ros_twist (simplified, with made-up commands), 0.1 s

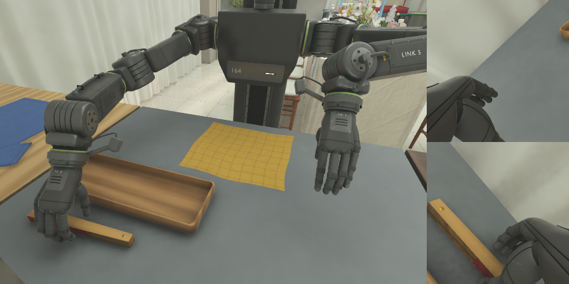R 735 -227 23, 0 0 -100, 98 17 0, 41, tips 13 12 105, 18 66 105, 3 66 105, -10 67 102, -23 69 92. L 533 202 106, 0 0 -100, -100 0 0, 81, tips 13 10 103, 18 -89 104, 3 -90 105, -11 -90 102, -24 -88 86. Base. Camera 932 112 403, -79 -26 -55, -31 95 0

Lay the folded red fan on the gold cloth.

right_twist: {linear: {x: 0.001, y: -0.001, z: -0.029}, angular: {x: 0.00, y: 0.00, z: 0.00}}
right_gripper: {position: 0.042}
right_thumb: {thumb_x: 0.000, thumb_y: 0.000, thumb_z: 0.000}
right_index: {index_x: 0.000, index_y: 0.000, index_z: 0.000}
right_middle: {middle_x: 0.000, middle_y: 0.000, middle_z: 0.000}
right_ring: {ring_x: 0.000, ring_y: 0.000, ring_z: 0.000}
right_little: {little_x: 0.000, little_y: 0.000, little_z: 0.000}
left_twist: {linear: {x: 0.000, y: 0.000, z: 0.000}, angular: {x: 0.00, y: 0.00, z: 0.00}}
left_gripper: {position: 0.081}
left_thumb: {thumb_x: 0.000, thumb_y: 0.000, thumb_z: 0.000}
left_index: {index_x: 0.000, index_y: 0.000, index_z: 0.000}
left_middle: {middle_x: 0.000, middle_y: 0.000, middle_z: 0.000}
left_ring: {ring_x: 0.000, ring_y: 0.000, ring_z: 0.000}
left_little: {little_x: 0.000, little_y: 0.000, little_z: 0.000}
cmd_vel: {linear: {x: 0.000, y: 0.000}, angular: {z: 0.00}}
